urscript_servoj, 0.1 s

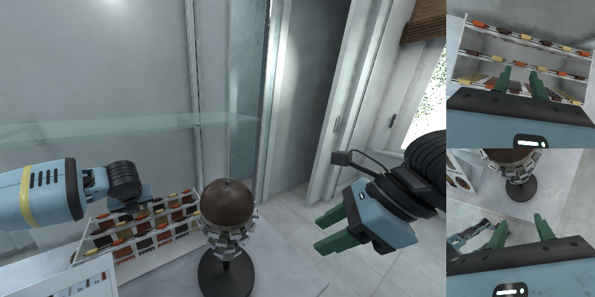R joints 143 71 -89 131 107 -73 10, 414 -219 338, 30 40 -87, 80 -59 0, 55. L joints 130 39 -105 93 67 -77 -97, 648 261 224, 48 22 -85, 42 -91 1, 39. Torso joints 392. Base. Camera 212 -7 597, 94 -7 -34, -7 -100 0
servoj([2.4918, 1.2313, -1.5603, 2.2906, 1.8711, -1.2685, 0.1712]) # right
rq_move(127) # right
servoj([2.2731, 0.6832, -1.8257, 1.6309, 1.1723, -1.3426, -1.6867]) # left
rq_move(165) # left
set_torso([0.392])
set_base([0.000, 0.000, 0.0000])

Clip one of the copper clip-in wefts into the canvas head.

servoj([2.2271, 0.6625, -1.8292, 1.5653, 1.1756, -1.3049, -1.7321]) # left
